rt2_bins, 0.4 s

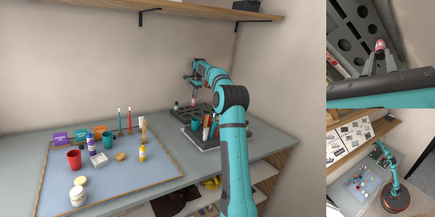R 882 -333 123, 0 0 -100, 98 -19 0, 22. Camera -88 405 557, 81 -41 -42, -43 -90 5

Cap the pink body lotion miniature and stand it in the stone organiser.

0 128 127 120 128 128 128 255
